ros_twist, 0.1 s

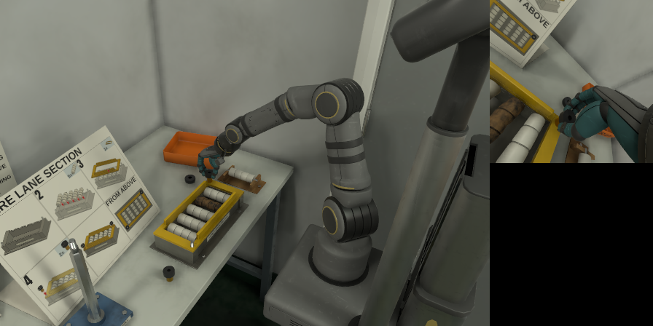R 510 -96 849, -1 -1 -100, 99 -12 -1, 20, tips 14 24 104, 21 55 105, 6 57 105. Base. Camera -45 705 1582, 39 -72 -58, -87 -49 3

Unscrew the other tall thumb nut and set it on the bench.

twist: {linear: {x: 0.001, y: -0.003, z: 0.007}, angular: {x: -0.03, y: -0.02, z: 1.61}}
gripper: {position: 0.005}
thumb: {thumb_x: 0.000, thumb_y: 0.000, thumb_z: 0.000}
index: {index_x: 0.000, index_y: 0.000, index_z: 0.000}
middle: {middle_x: 0.000, middle_y: 0.000, middle_z: 0.000}
cmd_vel: {linear: {x: 0.000, y: 0.000}, angular: {z: 0.00}}
